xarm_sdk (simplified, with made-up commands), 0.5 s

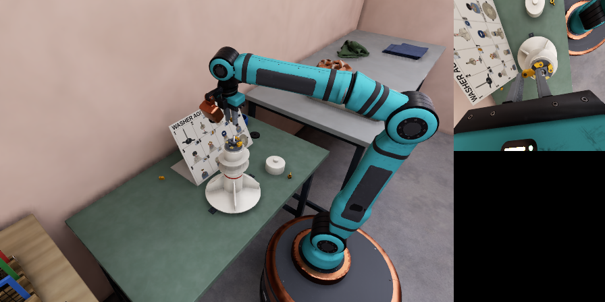R 504 81 364, -2 -14 -99, -99 16 0, 25. Base. Camera 28 799 921, 44 -63 -64, -82 -57 0
arm.set_servo_cartesian([504.5, 80.9, 364.5, -179.8, -8.4, -99.2])
arm.set_gripper_position(194)
base.move(0.0, 0.0, 0.0)

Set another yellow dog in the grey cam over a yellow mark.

arm.set_servo_cartesian([475.7, 137.9, 313.7, -180.0, -7.9, -101.9])
arm.set_gripper_position(173)
